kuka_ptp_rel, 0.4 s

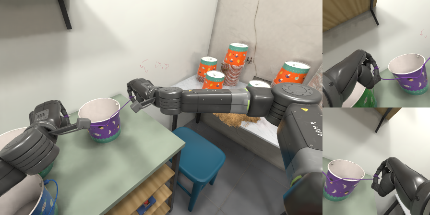R joints 92 50 -96 109 14 -42 90, 604 -134 223, 56 27 -78, 78 12 61, 0, tips 19 36 106, 19 56 107, 6 45 63, -10 43 56, -22 42 51. L joints 64 35 -63 118 2 -80 79, 570 96 224, 62 -13 -77, -78 -14 -61, 0, tips 18 -36 105, 19 -56 107, 6 -45 63, -10 -42 56, -22 -42 51. Torso joints 302. Base. Camera 89 -36 567, 72 -32 -61, -40 -92 1

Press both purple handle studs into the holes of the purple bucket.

R: PTP_REL {A1 14.51, A2 -11.42, A3 -23.35, A4 -19.98, A5 41.60, A6 19.64, A7 -23.11}
R: GRIP(0.5)
L: PTP_REL {A1 0.65, A2 -6.81, A3 1.92, A4 -10.79, A5 10.72, A6 -6.17, A7 0.04}
L: GRIP(0.5)
